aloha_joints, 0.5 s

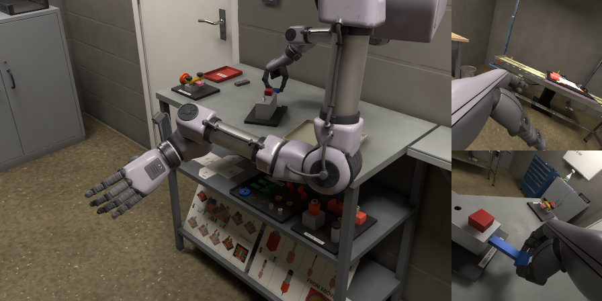R joints 8 37 67 56 -47 -30, 479 -540 58, -1 2 -100, 99 14 0, 27, tips 15 24 124, 22 67 125, 5 67 125, -12 43 56, -28 40 51. L joints -6 9 107 126 66 -47, 492 391 176, 81 27 -51, 24 -96 -12, 96, tips 15 12 123, 26 -105 124, 5 -106 125, -16 -106 122, -40 -102 103. Torso joints 647. Base. Camera -154 1020 734, 42 -76 -49, -89 -46 -4
[-0.111, 0.157, 1.871, 2.201, 1.160, -0.825, 1.00, 0.015, 0.012, 0.123, 0.026, -0.105, 0.124, 0.005, -0.106, 0.125, -0.016, -0.106, 0.122, -0.040, -0.102, 0.103, 0.143, 0.644, 1.172, 0.982, -0.822, -0.528, 0.29, 0.015, 0.024, 0.124, 0.022, 0.067, 0.125, 0.005, 0.067, 0.125, -0.012, 0.043, 0.056, -0.028, 0.040, 0.051, 0.647, 0.000, 0.000, 0.000]

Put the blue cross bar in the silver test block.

[-0.111, 0.157, 1.870, 2.201, 1.160, -0.825, 1.00, 0.015, 0.012, 0.123, 0.026, -0.105, 0.124, 0.005, -0.106, 0.125, -0.016, -0.106, 0.122, -0.040, -0.102, 0.103, 0.064, 0.602, 1.317, 0.867, -0.824, -0.393, 0.13, 0.021, 0.064, 0.106, 0.020, 0.045, 0.117, 0.005, 0.047, 0.117, -0.012, 0.043, 0.056, -0.028, 0.041, 0.051, 0.647, 0.000, 0.000, 0.000]
